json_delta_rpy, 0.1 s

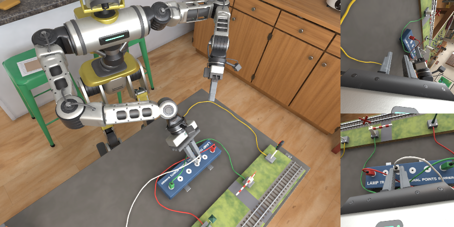R 593 74 66, 64 21 -74, 32 -95 0, 13. L 430 251 125, 54 -44 -72, 55 -46 70, 28. Base. Camera 868 -216 780, -53 34 -78, 50 86 3

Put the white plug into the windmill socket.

{"right": {"position": {"x": 0.0, "y": 0.1, "z": -4.9}, "grip": 0.00}}
